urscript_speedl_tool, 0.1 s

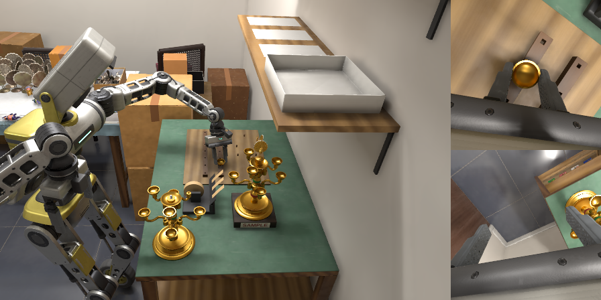R -341 618 582, 0 100 0, 21 0 98, 110. L 22 917 1193, 14 93 -34, -92 0 -39, 37. Base. Camera 966, 3 58 81, 100 -5 0

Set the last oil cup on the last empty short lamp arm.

speedl(in_tool([0.000, 0.000, 0.000, 0.00, 0.00, 0.00]), a=5) # right
rq_move(0) # right
speedl(in_tool([0.101, 0.034, -0.103, -0.03, -0.03, 0.08]), a=5) # left
rq_move(255) # left
set_base([0.000, 0.000, 0.00])
